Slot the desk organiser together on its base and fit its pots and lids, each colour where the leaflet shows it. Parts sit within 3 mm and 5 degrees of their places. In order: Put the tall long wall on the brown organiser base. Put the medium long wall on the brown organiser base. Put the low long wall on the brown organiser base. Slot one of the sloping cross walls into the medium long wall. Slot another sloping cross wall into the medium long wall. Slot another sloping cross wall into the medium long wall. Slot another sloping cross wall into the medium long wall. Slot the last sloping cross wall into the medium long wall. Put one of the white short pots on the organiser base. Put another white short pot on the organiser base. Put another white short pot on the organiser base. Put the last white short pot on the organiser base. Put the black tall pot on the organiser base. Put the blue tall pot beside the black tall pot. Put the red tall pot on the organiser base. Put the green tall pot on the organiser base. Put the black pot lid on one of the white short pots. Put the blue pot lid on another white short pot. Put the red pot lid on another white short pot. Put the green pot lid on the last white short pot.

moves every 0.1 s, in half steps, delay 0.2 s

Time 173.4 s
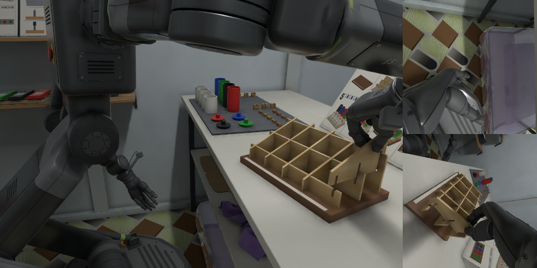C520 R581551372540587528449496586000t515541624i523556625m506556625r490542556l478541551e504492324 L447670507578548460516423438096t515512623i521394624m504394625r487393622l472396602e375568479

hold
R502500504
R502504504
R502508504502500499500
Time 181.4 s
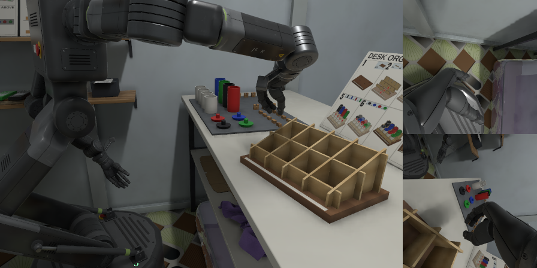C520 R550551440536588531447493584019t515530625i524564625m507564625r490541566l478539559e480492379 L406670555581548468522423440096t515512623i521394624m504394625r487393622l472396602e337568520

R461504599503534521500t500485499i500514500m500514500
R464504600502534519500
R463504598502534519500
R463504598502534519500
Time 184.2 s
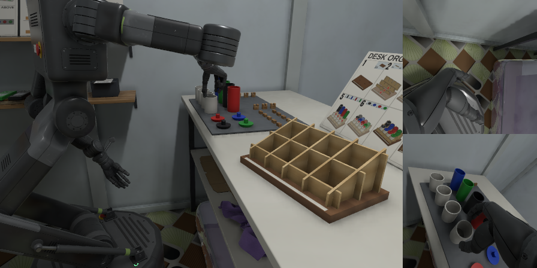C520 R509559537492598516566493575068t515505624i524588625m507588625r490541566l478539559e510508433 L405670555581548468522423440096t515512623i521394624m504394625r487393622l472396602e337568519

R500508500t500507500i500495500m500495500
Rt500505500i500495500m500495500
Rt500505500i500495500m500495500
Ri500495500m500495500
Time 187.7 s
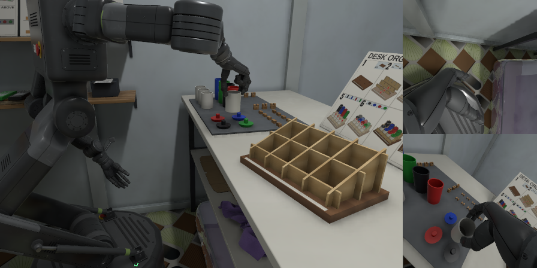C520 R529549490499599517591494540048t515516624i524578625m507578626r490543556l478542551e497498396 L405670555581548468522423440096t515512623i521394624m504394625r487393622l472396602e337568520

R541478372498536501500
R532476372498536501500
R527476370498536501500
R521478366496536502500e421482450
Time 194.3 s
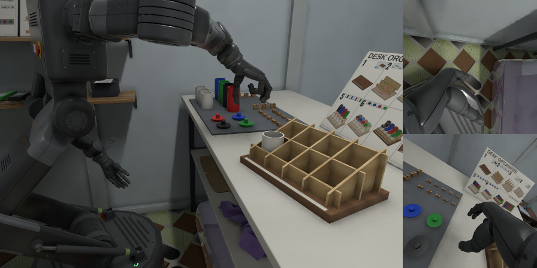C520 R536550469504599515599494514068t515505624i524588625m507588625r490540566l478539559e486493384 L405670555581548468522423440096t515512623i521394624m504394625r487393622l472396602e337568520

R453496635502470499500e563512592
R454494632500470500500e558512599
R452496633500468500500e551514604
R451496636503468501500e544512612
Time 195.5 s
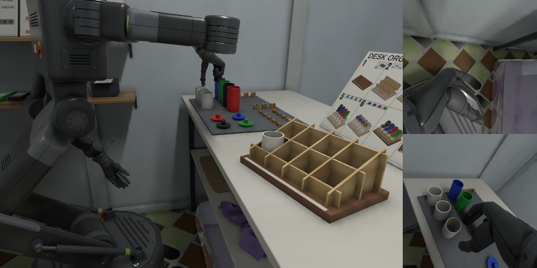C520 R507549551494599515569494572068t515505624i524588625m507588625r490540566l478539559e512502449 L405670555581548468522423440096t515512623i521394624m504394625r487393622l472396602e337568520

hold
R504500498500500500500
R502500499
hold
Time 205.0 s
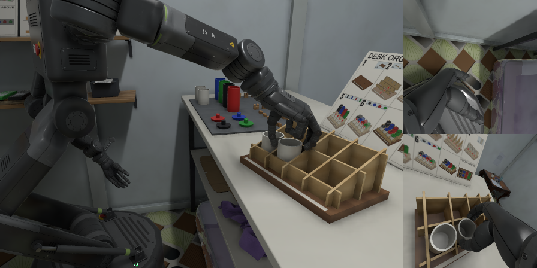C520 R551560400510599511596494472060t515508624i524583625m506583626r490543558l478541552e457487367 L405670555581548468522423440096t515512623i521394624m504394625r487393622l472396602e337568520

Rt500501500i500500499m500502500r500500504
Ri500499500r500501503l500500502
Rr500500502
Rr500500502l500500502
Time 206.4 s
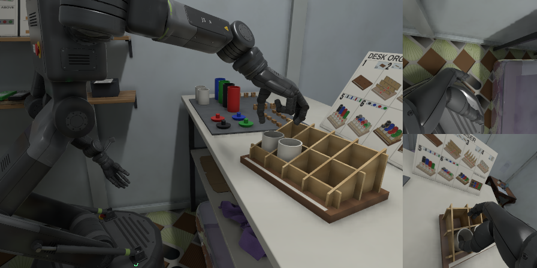C520 R547551420508599512598494484067t515506624i524588625m506589625r490541566l478539559e460488368 L405670555581548468522423440096t515512623i521394624m504394625r487393622l472396602e337568520

R470496643502474499500
R470496643502474499500
R468496644500474500500
R463496643501474502500
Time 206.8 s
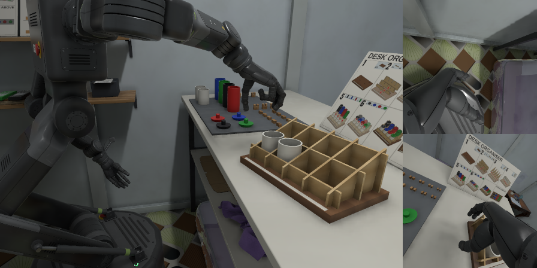C520 R541550449506599514600494503068t515506624i524588625m506589625r490541566l478539559e474490375 L405670555581548468522423440096t515512623i521394624m504394625r487393622l472396602e337568520

R463496642500474500500e580516576
R459496639500474500500
R458494641502474499500
R456496640501474502500
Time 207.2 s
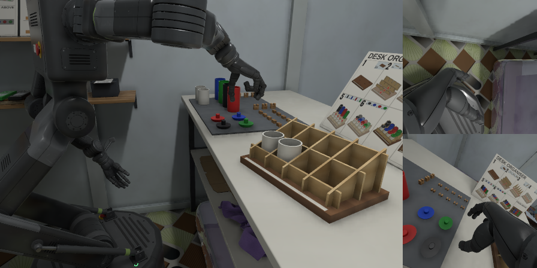C520 R534550478503599515598494521068t515506624i524588625m506589625r490541566l478539559e491494389 L406670555581548468522423440096t515512623i521394624m504394625r487393622l472396602e337568520

R456496640500474500500e560512614
R456496640502474499500e550506618
R456496640502474499500e541504620
R455496639500474500500e531506622
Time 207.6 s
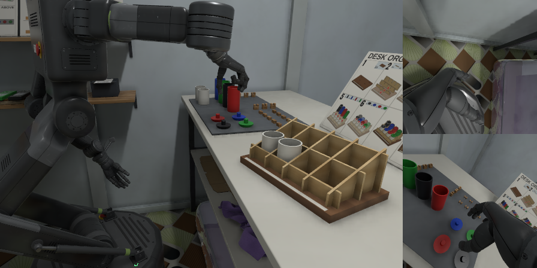C520 R524549507499599516592494539068t515506624i524588625m506589625r490541566l478539559e505497410 L405670555581548468522423440096t515512623i521394624m504394625r487393622l472396602e337568520

R455496639500474500500e521506624
R457496638502474499500e510506625
R457496640502474499500e500504623
R457496638502474499500e490504620
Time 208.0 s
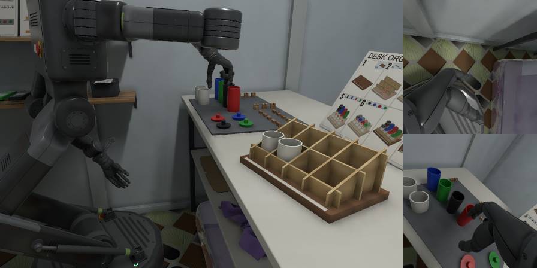C520 R515549535497599515583494555068t515506624i524588625m506589625r490541566l478539559e512498436 L405670555581548468522423440096t515512623i521394624m504394625r487393622l472396602e337568520

R456500636502474499500e481504620
R459510628502476499500e474508613
R474532588502484499500e476520574
R488552542503492501500e483530536
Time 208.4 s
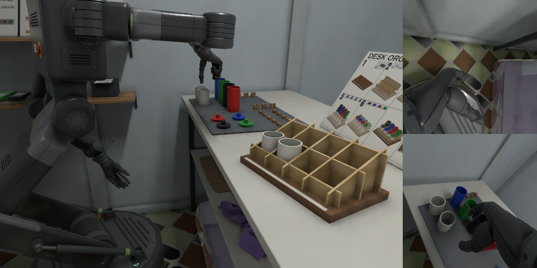C520 R506548564494599515571494570068t515506624i524588625m506589625r490541566l478539559e510499462 L405670555581548468522423440096t515512623i521394624m504394625r487393622l472396602e337568520

R498544510
R502518499
hold
hold
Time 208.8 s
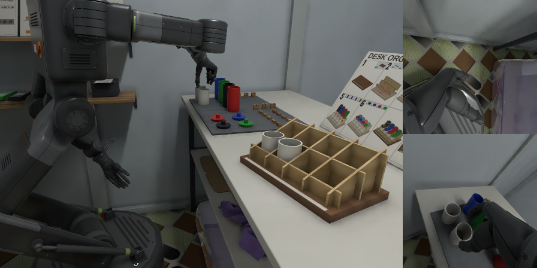C520 R502556576492599515566494575068t515506624i524588625m506589625r490541566l478539559e506503473 L405670555581548468522423440096t515512623i521394624m504394625r487393622l472396602e337568520

hold
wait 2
R500500496
hold
hold
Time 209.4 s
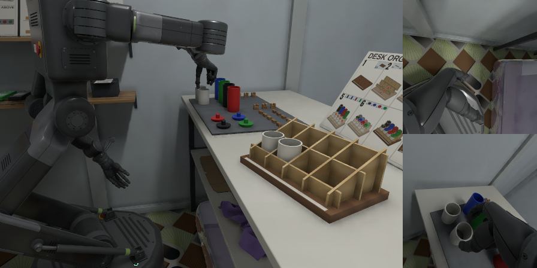C520 R502557576492599515566494575068t515506624i524588625m506589625r490541566l478539559e506504472 L405670555581548468522423440096t515512623i521394624m504394625r487393622l472396602e337568520

hold
R500518500
R500536500t500503500i500497500m500497500
R499534498t500505500i500495500m500495500
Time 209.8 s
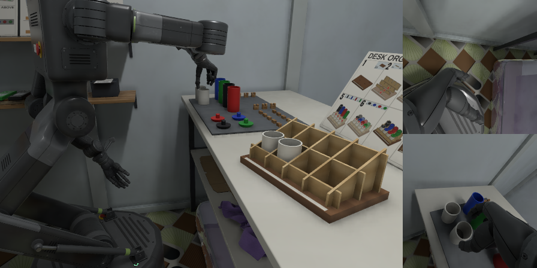C520 R502557575492599515566493575068t515506624i524588625m506589625r490541566l478539559e507504472 L405670555581548468522423440096t515512623i521394624m504394625r487393622l472396602e337568520

R502516499i500495500m500495500
Rt500504500i500495500m500495500
R500500500t500504500i500495500m500495500
Rt500504500i500495500m500495500
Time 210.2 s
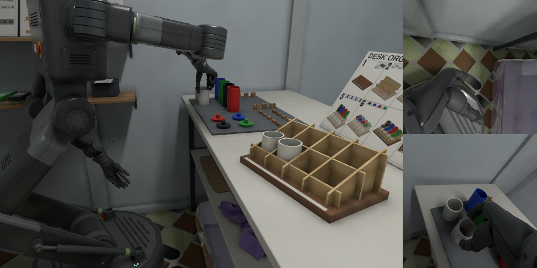C520 R502562575492598515566494575059t515510624i524584625m506584625r490541566l478539559e506507472 L405670555581548468522423440096t515512623i521394624m504394625r487393622l472396602e337568520

Rt500504500i500495500m500495500
Rt500504500i500495500m500495500
Rt500499500i499500500m500495500
Rt500502500i500499500m500499500
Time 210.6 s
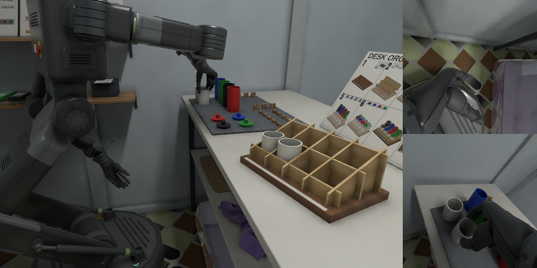C520 R502563575492599515566493575051t515513625i524579625m506579625r490541566l478539559e506507472 L405670555581548468522423440096t515512623i521394624m504394625r487393622l472396602e337568520

R499498498t500508499i500497499m500498499r500500499l501500499
R499488498t501513498i500494499m500497498r500500497l501500497
R502476499m500495499
R502466499t501512499i499493500m500494499r500500497
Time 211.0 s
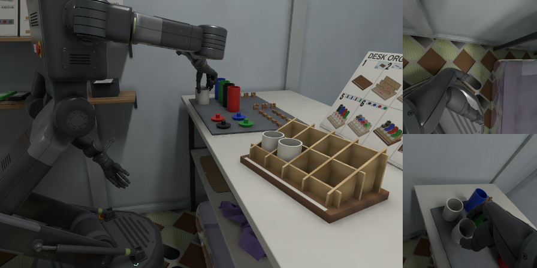C520 R502563575492599515566493575049t515513625i524578625m506577626r490541566l478539559e506507472 L405670555581548468522423440096t515512623i521394624m504394625r487393622l472396602e337568520

R500468500r500500497l501500498
R500480500i499493499l501501498
R500492500r500500497l500500498
Rl500500498
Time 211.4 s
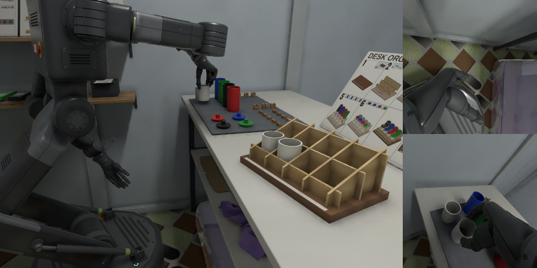C520 R502557575492598515566493575048t515514624i524577626m506577625r490541562l479540556e506505472 L405670555581548468522423440096t515512623i521394624m504394625r487393622l472396602e337568520

Rr500501497l500500498
hold
R502482495
R505452487500502500500r500501498l500501499e509468490
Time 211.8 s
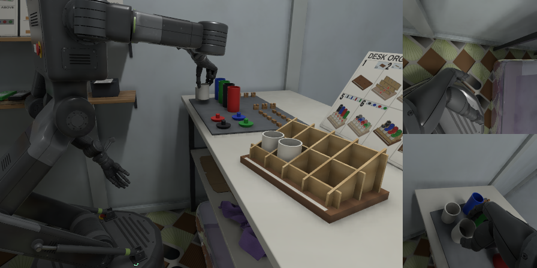C520 R502557575492598515566494575048t515514624i524577625m506576625r490541559l479540553e506504472 L405670555581548468522423440096t515512623i521394624m504394625r487393622l472396602e337568520

R515438456500508500500e518460461
R530452410500516500500e526470421
R540470375500522500500e526484387
R545480361500524500500e519488375
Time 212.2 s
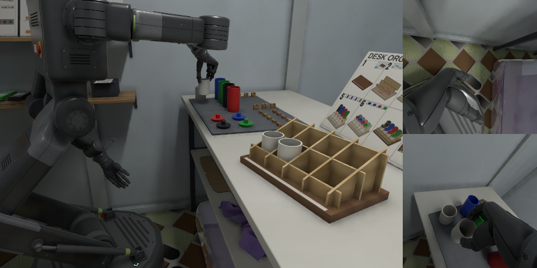C520 R503549572493599516567493573048t515514624i524577625m506576625r490542557l479541552e508499469 L405670555581548468522423440096t515512623i521394624m504394625r487393622l472396602e337568520

R546484359498524501500e509488373
R544486360498524501500e498490374
R545486361498524501500e488490370
R544484364498524501500e478488372
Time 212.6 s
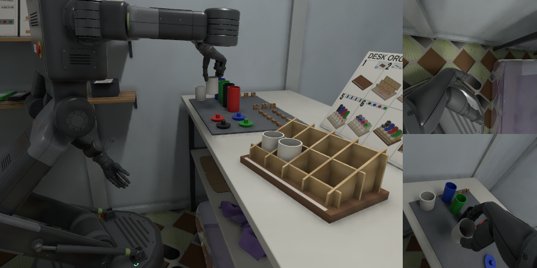C520 R512544545496598517578493562048t515514624i524577625m506576625r490542556l478541552e512496444 L406670555581548468522423440096t515512623i521394624m504394625r487393622l472396602e337568520

R545484361499524503500e465488373
R545484361498524501500e455490375
R545484361498524501500e444490380
R543486362498524501500e435490384
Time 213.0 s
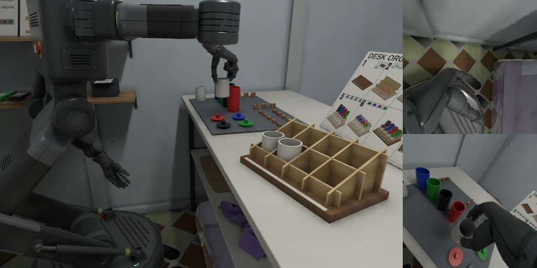C520 R521541517498598517588493547048t515514624i524577625m506576625r490542556l478541552e508494418 L405670555581548468522423440096t515512623i521394624m504394625r487393622l472396602e337568520

R544486364498524501500
R543484367498524501500
R541484366498524501500
R541486366498524501500
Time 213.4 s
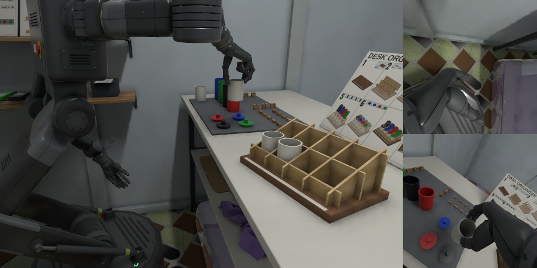C520 R530538488501599517595494532048t515514624i524577625m506576625r490542556l478541552e495492393 L405670555581548468522423440096t515512623i521394624m504394625r487393622l472396602e337568520

R540486364500524500500
R540484364500524500500
R539484362498524501500e421504450
R537484363498524501500
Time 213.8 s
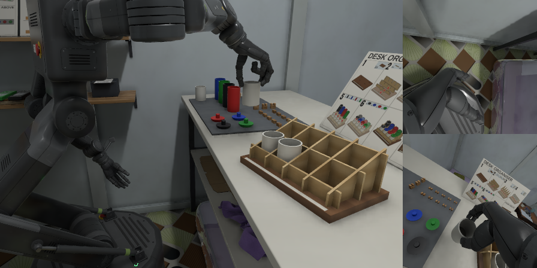C520 R539535460503599517599494515048t515514624i524577625m506576625r490542556l478541552e478491377 L405670555581548468522423440096t515512623i521394624m504394625r487393622l472396602e337568520

R535484364498524501500
R535484364498524501500
R535482362497526499500
R535484362499526498500e464504488
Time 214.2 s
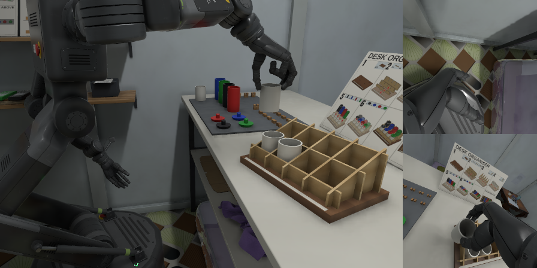C520 R546532431506599516600495498048t515514624i524577625m506576625r490542556l478541552e463491369 L405670555581548468522423440096t515512623i521394624m504394625r487393622l472396602e337568520

R534486364500524500500e472506491
R534490364500524500500e480504494
R527510389498520501500t502513499r499501499l500501499e492500497
R517540435497512499500e497502499
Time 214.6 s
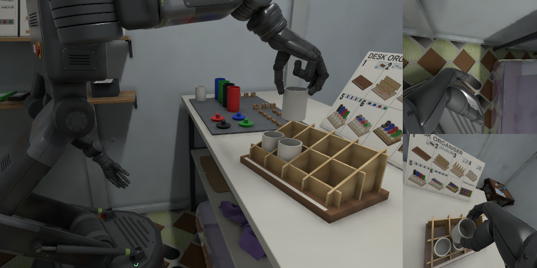C520 R554530402508599514598495481048t515514624i524577625m506576625r490542556l478541552e455492366 L405670555581548468522423440096t515512623i521394624m504394625r487393622l472396602e337568520

R508548479
R502530499
hold
hold
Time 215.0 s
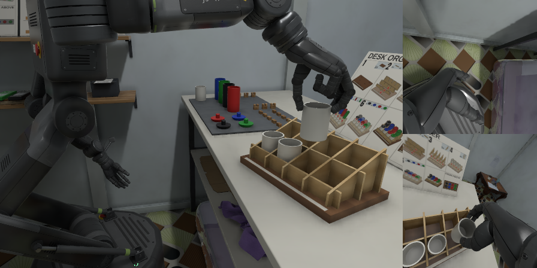C520 R558536386509599513596495472047t516514625i524577625m506576625r490543556l478542551e454492365 L405670555581548468522423440096t515512623i521394624m504394625r487393622l472396602e337568520

hold
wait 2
R501498506
hold
hold
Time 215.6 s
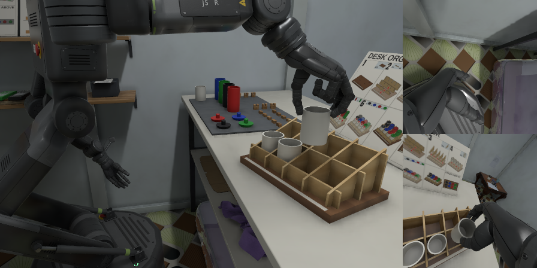C520 R558537386510599513596494472047t516514625i524577625m506576625r490543556l478542551e453492365 L405670555581548468522423440096t515512623i521394624m504394625r487393622l472396602e337568520

hold
R500510504
R500526504499500503500
R500536504
R501540502t500512498
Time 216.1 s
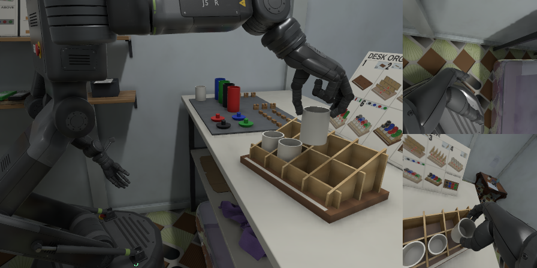C520 R558537386510599513596494472047t516514625i524577625m506576625r490543556l478542551e454492365 L405670555581548468522423440096t515512623i521394624m504394625r487393622l472396602e337568520

R501542502
R501542502
R499542503
R499542503
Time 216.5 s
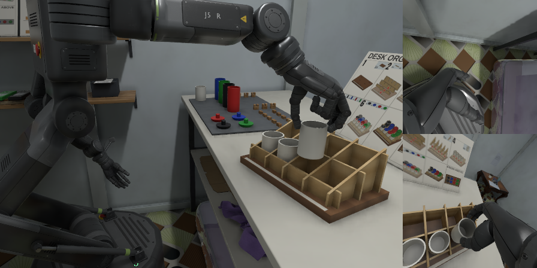C520 R558546386509599512596495472047t515514624i524577625m506576625r490543556l478542551e454491366 L405670555581548468522423440096t515512623i521394624m504394625r487393622l472396602e337568520

R501542502
R501540502e505508502
R501530502
R500520504
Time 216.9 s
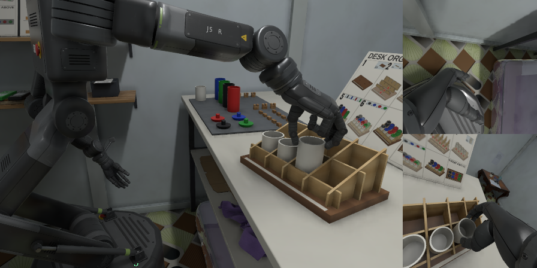C520 R558555386509599512596495472047t515514624i524577625m506576625r490543556l478542551e456491366 L405670555581548468522423440096t515512623i521394624m504394625r487393622l472396602e337568520

R500508504
hold
hold
Rt500509499i499495500m500496499
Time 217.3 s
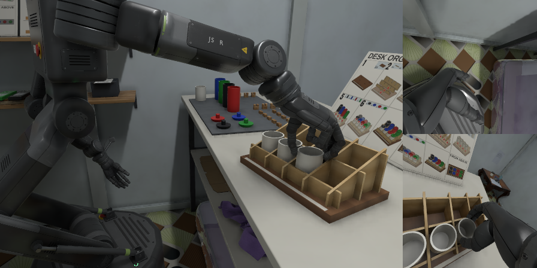C520 R558560386509599512596495472047t515514624i524577625m506576625r490543556l478542551e457492366 L405670555581548468522423440096t515512623i521394624m504394625r487393622l472396602e336568519

Rt500503500i500498500m500499500
Rt500499500i500501500m500501500
R501500502t500499500m500501500
Rt500498500i500502500m500502500
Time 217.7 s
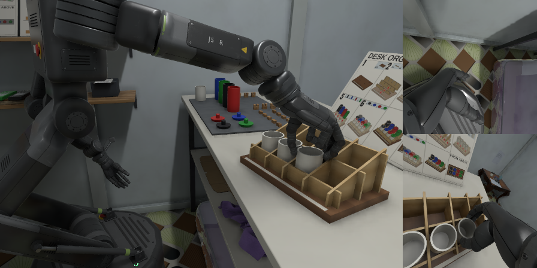C520 R557560386509599512596495472049t515513624i524577625m506577625r490543556l478542551e457492366 L405670555581548468522423440096t515512623i521394624m504394625r487393622l472396602e336568520

Rt500498500i500503500m500503500
Rt500495500i500507500m500507500r500499501l500499501
Rt500496500i500508500r500499502
Rt500498500i500508500r500500505l501498505
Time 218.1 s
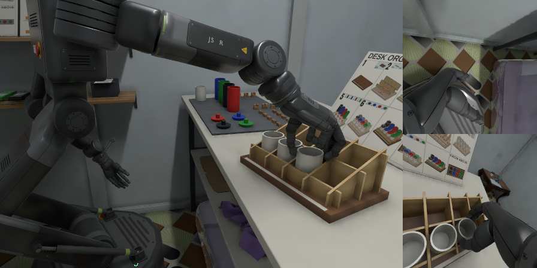C520 R558560386509599512596495472054t515511624i524579625m506580625r490543556l478542551e457492366 L405670555581548468522423440096t515512623i521394624m504394625r487393622l472396602e336568520

Rm500502500r500499504l501499503
Ri499500500r500499507l501499506
Ri500498500
Rr500499505l500499504
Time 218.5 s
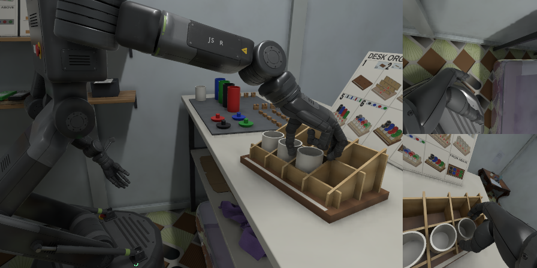C520 R558560386509599512596495472063t515508624i524588625m506584625r490541560l478540555e457492366 L405670555581548468522423440096t515512623i521394624m504394625r487393622l472396602e336568520

Rr500500502
Ri500499500m501502500r500500501
hold
R499482507
R498456514
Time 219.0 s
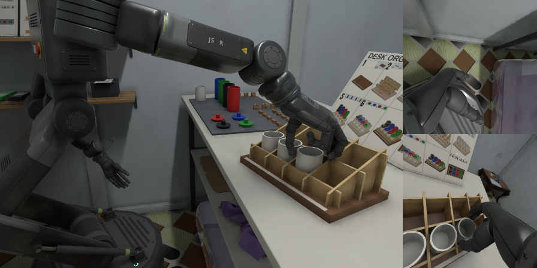C520 R557560386509599512596495472062t515508624i524586625m506585625r490540566l478539559e457492366 L405670555581548468522423440096t515512623i521394624m504394625r487393622l472396602e336568520

R491444543500494500500t500497500i500503500m500503500
R478458589500486500500m499502500
R470476623500480500500t500498500e508504503
R468488635500480500500e515506504
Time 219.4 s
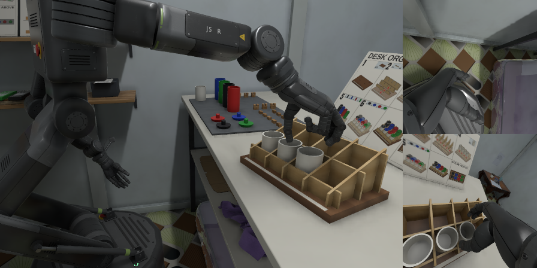C520 R556552392509599513596495474065t515507624i524587625m507588625r490540566l478539559e456492366 L405670555581548468522423440096t515512623i521394624m504394625r487393622l472396602e336568520

R469494637500478500500e526504508
R466496640500478500500e540500515
R467498637501478502500e548502520
R465494638501478502500
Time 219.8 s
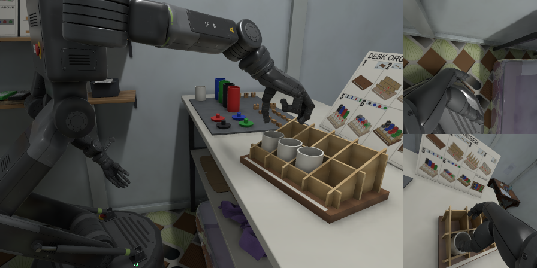C520 R549550419507599513599494489068t515506624i524588625m506588625r490540566l478539559e459492367 L405670555581548468522423440096t515512623i521394624m504394625r487393622l472396602e337568520

R465496638500478500500
R465496636502480499500
R465496636502480499500
R465494636500478500500
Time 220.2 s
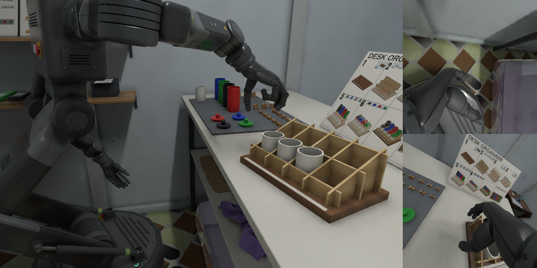C520 R542550447505599514600494504068t515506624i524588625m506588625r490540566l478539559e470492372 L405670555581548468522423440096t515512623i521394624m504394625r487393622l472396602e337568520

R463496637500478500500
R463496637501478502500
R463496637501478502500e579498589
R462496635500478500500e575494598
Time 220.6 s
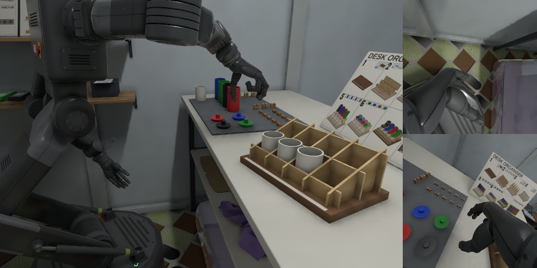C520 R534549474503599516598494519068t515506624i524588625m506588625r490540566l478539559e487493384 L405670555581548468522423440096t515512623i521394624m504394625r487393622l472396602e337568520

R460494636501480497500e568498608
R460496636502480499500e560500614
R461496634500480500500e550500618
R461496634500478500500e541498620
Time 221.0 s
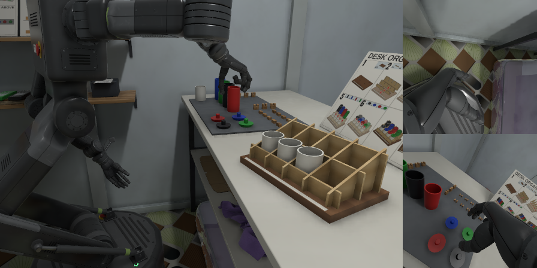C520 R526548502501599516594494533068t515506624i524588625m506588625r490540566l478539559e502493405 L405670555581548468522423440096t515512623i521394624m504394625r487393622l472396602e337568520

R460494636502478499500e531500622
R459496634502480499500e520500623
R459494634502480499500e510502625
R459496634500478500500e500502623
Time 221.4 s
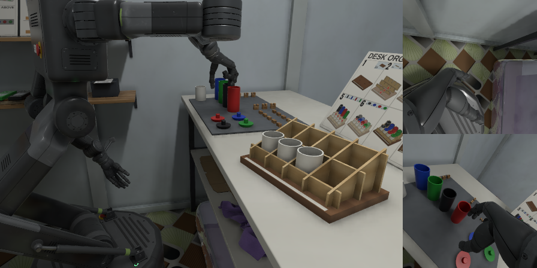C520 R518548530498599516588494547068t515506624i524588625m506588625r490540566l478539559e511492430 L405670555581548468522423440096t515512623i521394624m504394625r487393622l472396602e337568520

R460496632500478500500e491502618
R459494634502478499500e482502617
R459496634502480499500e474504617
R459496634502480499500e464504615
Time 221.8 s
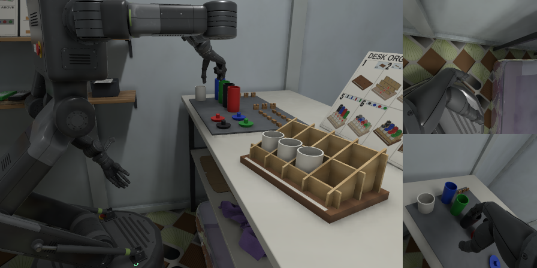C520 R510547557495599515580494560068t515506624i524588625m506588625r490540566l478539559e512492455 L405670555581548468522423440096t515512623i521394624m504394625r487393622l472396602e337568520

R462500631502480499500e455508610
R463510628502480499500e445516608
R472532598502484499500e451526586
R486554552e469534544
